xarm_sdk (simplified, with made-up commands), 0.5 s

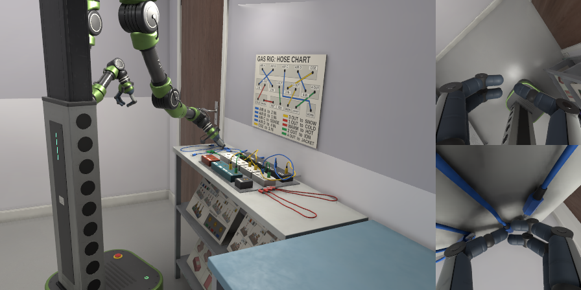R 698 -127 858, 71 -4 -71, 30 92 26, 1, tips 0 -9 128, 12 12 131, -12 5 128. L 358 341 1059, 11 31 -94, 48 -85 -23, 16, tips 0 17 130, 12 -16 131, -12 -16 131. Base. Camera -721 -1388 1334, 72 65 -24, 68 -73 3
right.set_servo_cartesian([697.5, -126.7, 858.2, 159.9, 41.2, 148.1])
right.set_gripper_position(6)
right.move_thumb(0.0, -9.4, 128.4)
right.move_index(11.5, 12.1, 130.7)
right.move_middle(-11.5, 5.2, 128.5)
left.set_servo_cartesian([358.0, 341.2, 1058.9, -166.6, -14.1, 26.2])
left.set_gripper_position(105)
left.move_thumb(0.0, 16.9, 129.8)
left.move_index(11.5, -15.7, 130.8)
left.move_middle(-11.5, -15.9, 130.7)
base.move(0.0, 0.0, 0.0)

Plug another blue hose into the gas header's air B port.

right.set_servo_cartesian([697.3, -126.9, 858.3, 160.0, 41.2, 148.1])
right.set_gripper_position(0)
right.move_thumb(0.0, -6.3, 126.8)
right.move_index(11.5, 7.0, 128.7)
right.move_middle(-11.5, 5.1, 128.5)
left.set_servo_cartesian([358.8, 341.2, 1058.7, -166.6, -14.0, 26.2])
left.set_gripper_position(104)
left.move_thumb(0.0, 16.6, 129.9)
left.move_index(11.5, -16.4, 130.8)
left.move_middle(-11.5, -16.0, 130.7)
